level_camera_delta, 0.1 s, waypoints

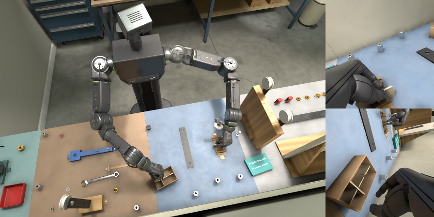R -73 998 137, 4 81 -59, 98 7 17, 7, tips 12 25 104, 13 53 105, 5 37 62, -8 34 55, -18 32 50. L 267 1062 328, -41 91 -8, -18 1 98, 0, tips 13 -33 106, 14 -44 106, 5 -38 54, -8 -35 49, -18 -34 44. Base. Camera 1098, -4 88 48, 100 5 0

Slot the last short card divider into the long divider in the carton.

R485490485489537514499t500500500i500500500m500500499r500500500l500500499 L500500500500499500500t501488496i501507497m500501501r500500501l501501501 B500500500
